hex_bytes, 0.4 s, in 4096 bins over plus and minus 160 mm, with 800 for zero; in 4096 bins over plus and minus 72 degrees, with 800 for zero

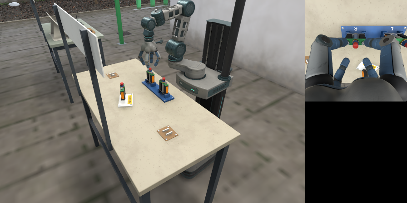R -34 556 1232, 0 100 0, -24 0 -97, 63, tips 0 -42 157, 41 0 157, 0 41 157, -40 0 157. Base. Camera 732, -1 58 81, 100 2 0

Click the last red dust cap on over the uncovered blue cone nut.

76DA864C6800800800950800800800800800800800800800800800800800800800
